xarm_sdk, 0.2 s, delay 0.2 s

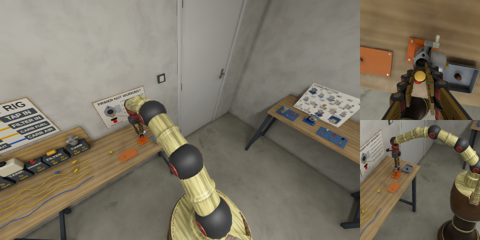R 788 14 1018, -1 1 -100, 23 -97 -1, 20. Base. Camera 48 145 1840, 56 -42 -71, -59 -81 0
arm.set_servo_cartesian([788.4, 14.1, 1018.3, -179.5, 0.3, 13.0])
arm.set_gripper_position(129)
base.move(0.0, 0.0, 0.0)

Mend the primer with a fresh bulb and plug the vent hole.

arm.set_servo_cartesian([788.3, 13.8, 1018.3, -179.6, 0.3, 13.1])
arm.set_gripper_position(226)
base.move(0.1, 0.1, 0.0)
